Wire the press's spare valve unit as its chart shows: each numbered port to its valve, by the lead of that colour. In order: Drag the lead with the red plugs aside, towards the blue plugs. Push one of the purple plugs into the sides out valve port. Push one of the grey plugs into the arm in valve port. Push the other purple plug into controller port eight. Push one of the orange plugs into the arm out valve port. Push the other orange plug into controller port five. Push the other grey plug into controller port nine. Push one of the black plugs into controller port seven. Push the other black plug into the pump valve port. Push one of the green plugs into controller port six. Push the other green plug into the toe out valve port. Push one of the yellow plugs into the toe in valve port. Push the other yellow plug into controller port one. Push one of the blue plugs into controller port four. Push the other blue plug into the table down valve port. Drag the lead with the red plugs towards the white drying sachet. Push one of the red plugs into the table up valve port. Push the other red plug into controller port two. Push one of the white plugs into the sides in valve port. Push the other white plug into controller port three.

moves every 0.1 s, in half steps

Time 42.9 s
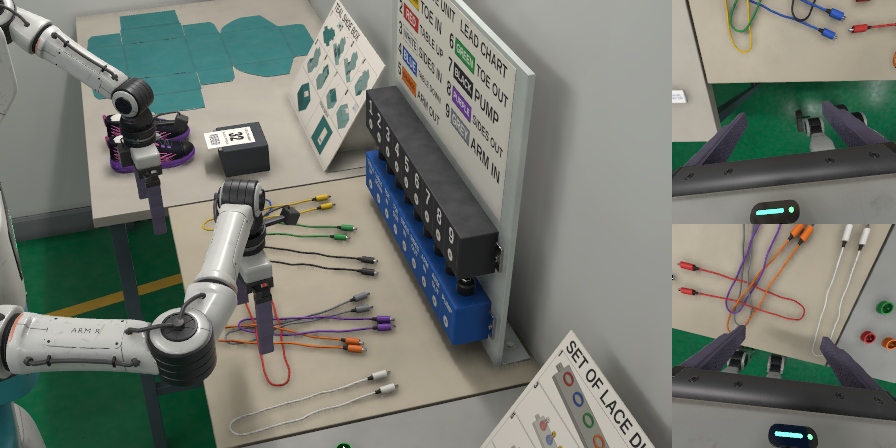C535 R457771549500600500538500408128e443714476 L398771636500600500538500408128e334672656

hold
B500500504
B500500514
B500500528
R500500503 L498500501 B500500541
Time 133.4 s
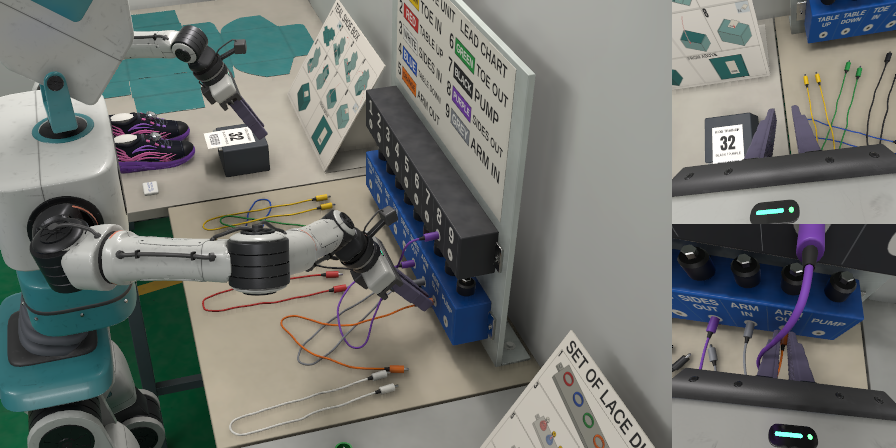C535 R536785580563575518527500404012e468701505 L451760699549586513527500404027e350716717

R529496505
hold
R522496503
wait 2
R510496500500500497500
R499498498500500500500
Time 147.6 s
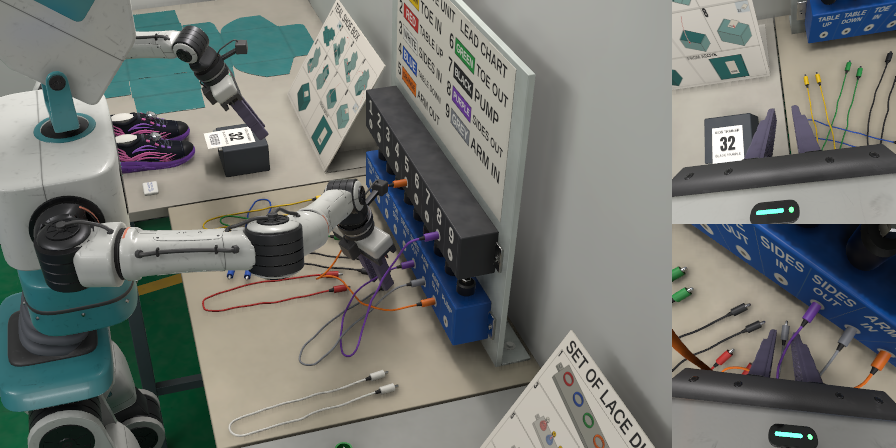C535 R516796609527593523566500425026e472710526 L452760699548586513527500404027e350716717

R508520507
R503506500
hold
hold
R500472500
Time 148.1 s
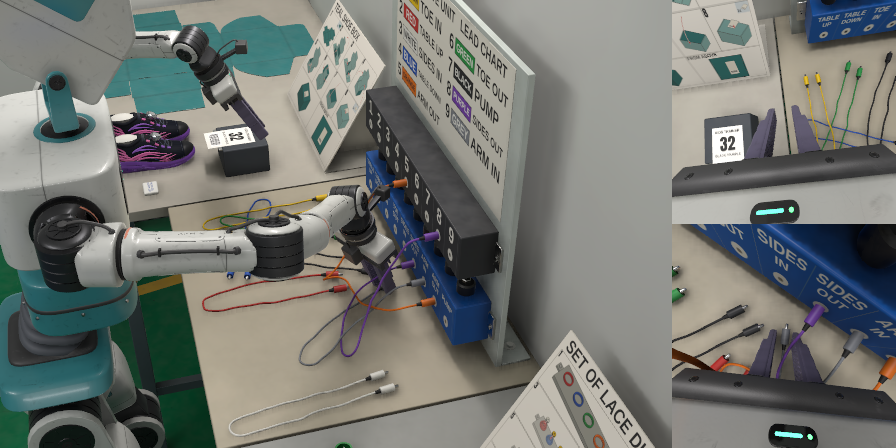C535 R517799609527593524566500425026e472712527 L451760699549586513527500404027e350716717

R500440500500500500497
R501422502
R496424505
R485454519
R473488533
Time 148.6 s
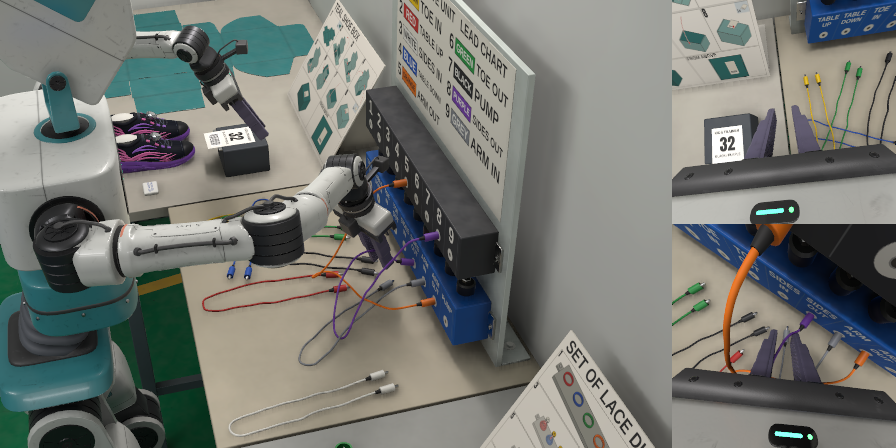C535 R515784611527593523566500425023e471704526 L452760699548586513527500404027e350716717

R477522530
R491546514502500499497
R505552496501500502496e501520504
R514542485
R520528480500500500503
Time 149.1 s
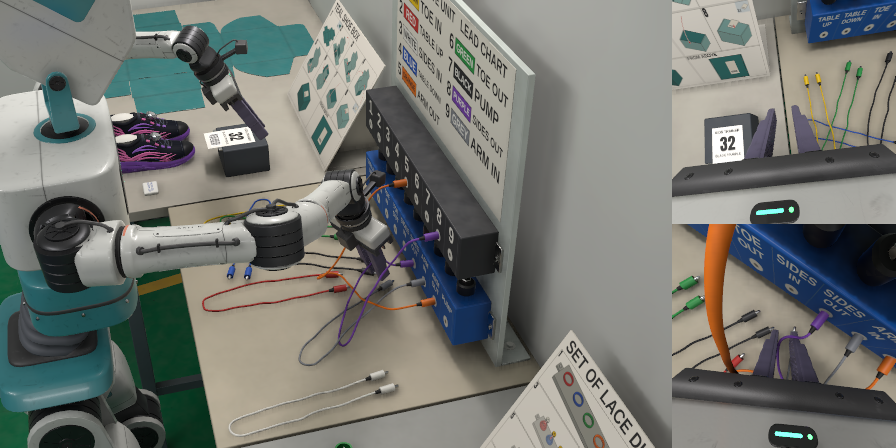C535 R515793613527593524566500425019e471708529 L451760699548586513527500404027e350716717

R520522477
R514522485
R504526495
R500518500
R498506501
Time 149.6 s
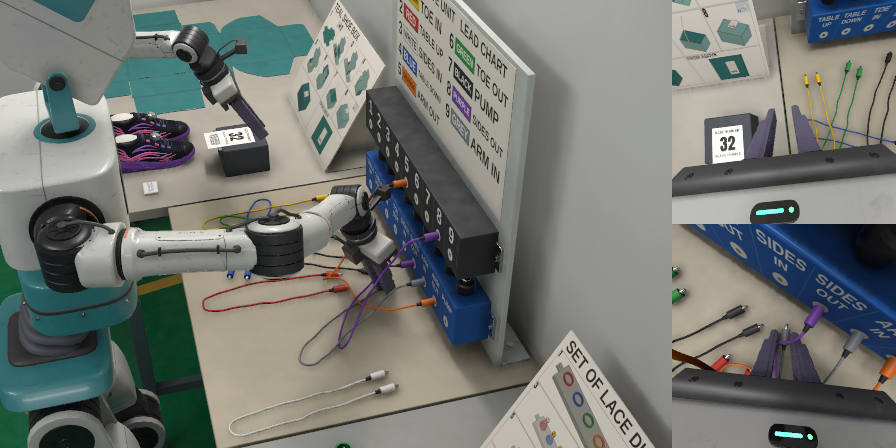C535 R517799609527593523566500425022e472712528 L451760699549586513527500404027e350716717

hold
hold
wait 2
R497472500
R493444498
R490426497
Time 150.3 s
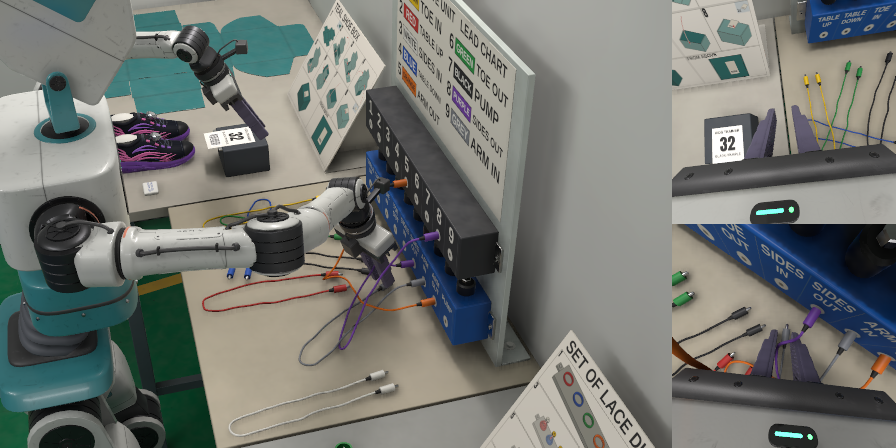C535 R517795609527593524566500425022e472708526 L452760699548586513527500404027e350716717

R490424497
R492432499
R493444498
R496468498
R498488501
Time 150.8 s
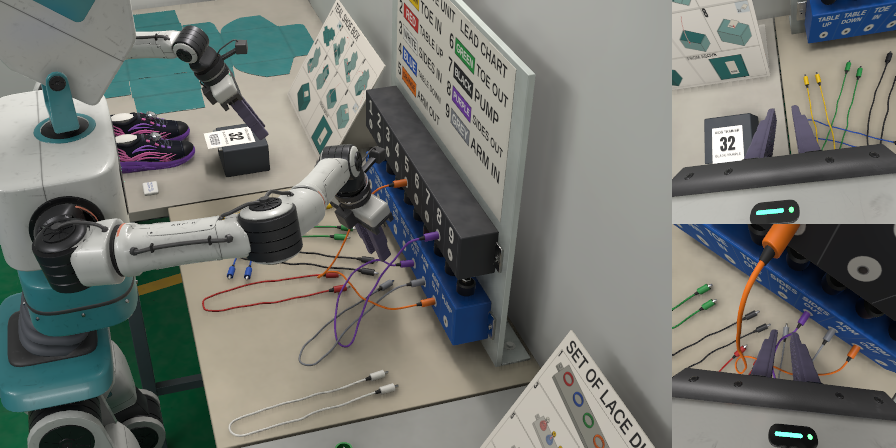C535 R514777608527593524566500425022e471700523 L451760699549586513527500404027e350716717

hold
hold
hold
hold
R502502499
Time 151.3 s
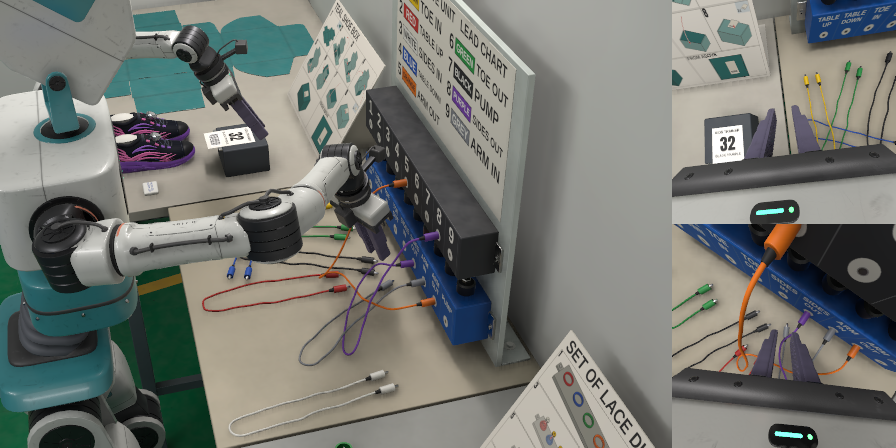C535 R514777609527593524566500425022e471700523 L451760699548586513527500404027e350716717

hold
R500502497
hold
hold
hold
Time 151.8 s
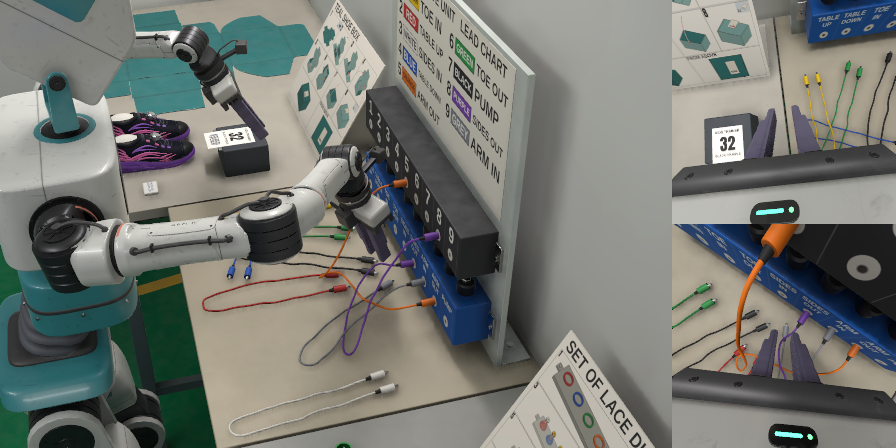C535 R514777608527593524566500425022e471700523 L451760699548586513527500404027e350716717

R500500520502498499500
R500502540
R500502540500500497500
R500506530500500497500
R501526517
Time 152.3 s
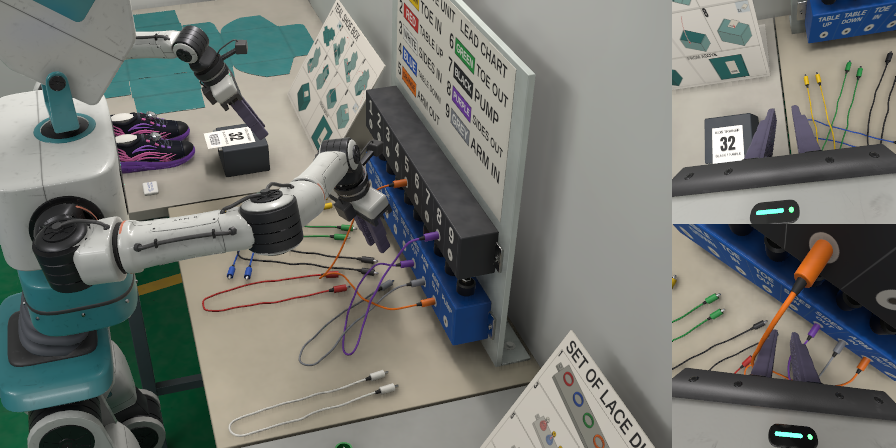C535 R515779616528593524566500425022e471702530 L451760699548586513527500404027e350716717

R499550506
R500562500
R502560499
R500542497
R502524493
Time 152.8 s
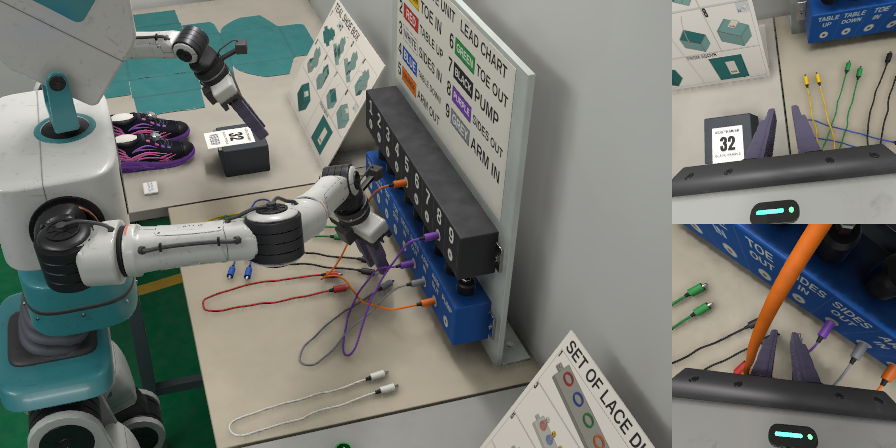C535 R515793616528593525566500425022e471709532 L452760699548586513527500404027e350716717

R507512480
R511506469
R515506466
R514508472
R506516485
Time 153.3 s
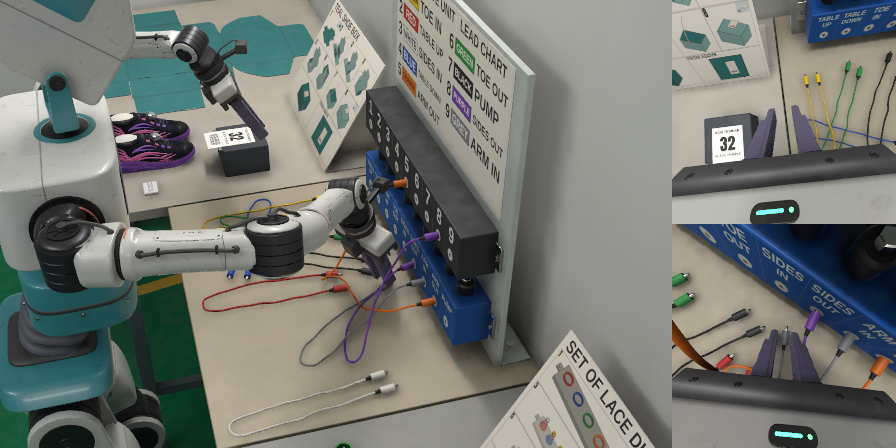C535 R518795610528593525567500425022e472710526 L451760699549586513527500404027e350716717

R502526493e499506498
R501526494
R499522496
hold
R500508497
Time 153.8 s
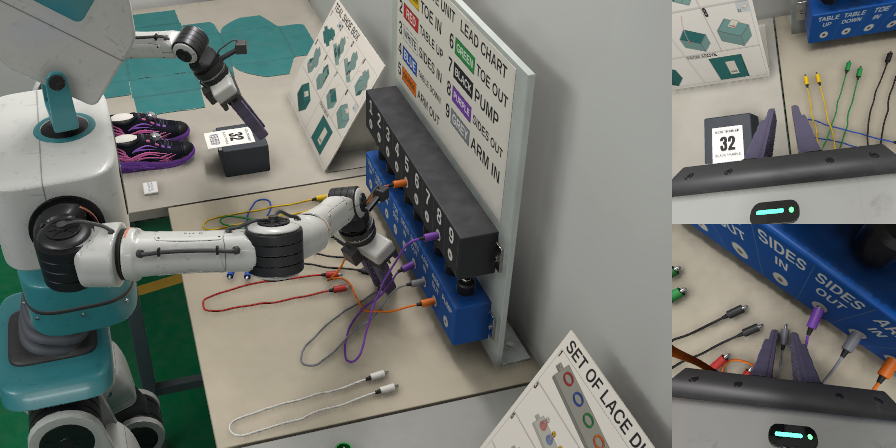C535 R518799609529593525567499425022e472712527 L451760699549586513527500404027e350716717

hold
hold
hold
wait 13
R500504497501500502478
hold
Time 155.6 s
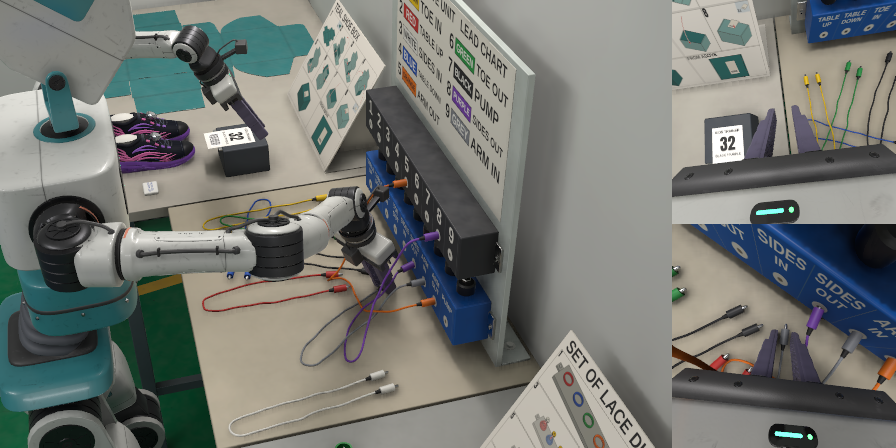C535 R518799609528593525567500426022e472712526 L451760699549586513527500404027e350716717

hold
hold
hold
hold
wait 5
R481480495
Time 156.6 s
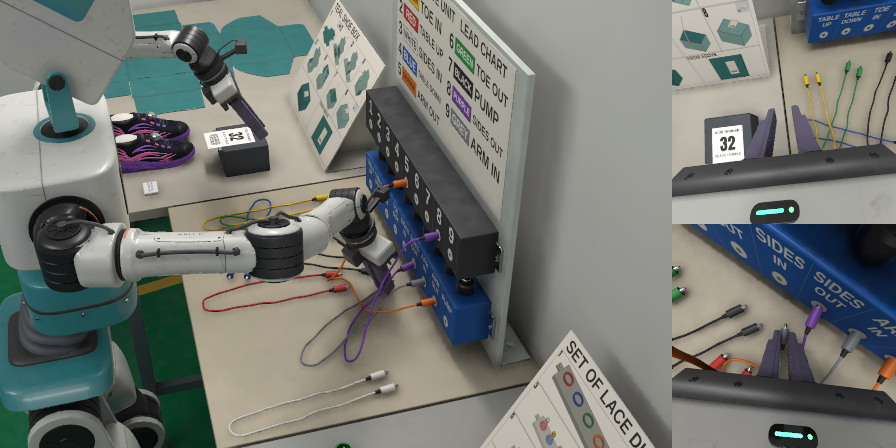C535 R517799609528593525567500426012e472712526 L451760699548586513527500404027e350716717

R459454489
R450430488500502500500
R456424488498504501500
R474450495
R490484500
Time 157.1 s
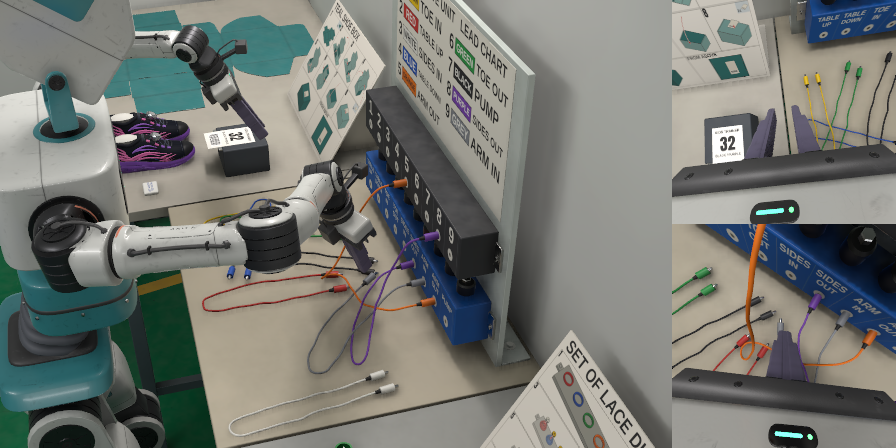C535 R507784606529593524565500424000e471702519 L451760699549586513527500404027e350716717

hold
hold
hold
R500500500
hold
